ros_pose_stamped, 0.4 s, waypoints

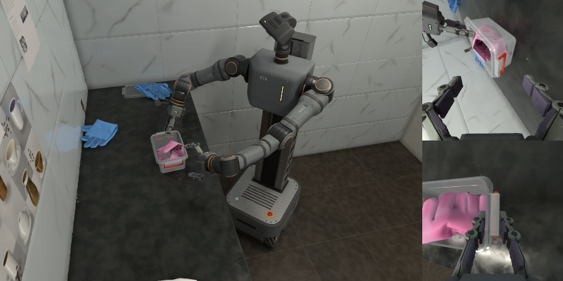R 494 -345 77, 49 -9 -87, -63 -72 -28, 23. L 629 -125 124, -12 -89 -44, 34 38 -86, 106. Camera 1390 459 1050, -64 -40 -65, -53 85 1
right_pose: {position: {x: 0.4937, y: -0.3448, z: 0.0775}, orientation: {x: -0.893, y: 0.369, z: -0.252, w: 0.052}}
right_gripper: {position: 0.0234}
left_pose: {position: {x: 0.6286, y: -0.1249, z: 0.1245}, orientation: {x: 0.178, y: 0.831, z: -0.526, w: 0.039}}
left_gripper: {position: 0.1060}

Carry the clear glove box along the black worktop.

right_pose: {position: {x: 0.4940, y: -0.3449, z: 0.0762}, orientation: {x: -0.893, y: 0.370, z: -0.250, w: 0.053}}
right_gripper: {position: 0.0000}
left_pose: {position: {x: 0.6258, y: -0.1413, z: 0.1077}, orientation: {x: 0.178, y: 0.830, z: -0.526, w: 0.039}}
left_gripper: {position: 0.0660}
